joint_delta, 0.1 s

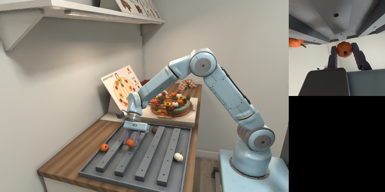R joints -16 32 -10 98 43 73 40, 576 216 930, 1 73 -68, -100 2 1, 34. Torso joints 408. Base. Camera 291 802 1363, 30 -89 -34, -95 -31 -4

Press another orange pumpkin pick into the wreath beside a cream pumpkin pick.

R468435446532462462608490 B500500500
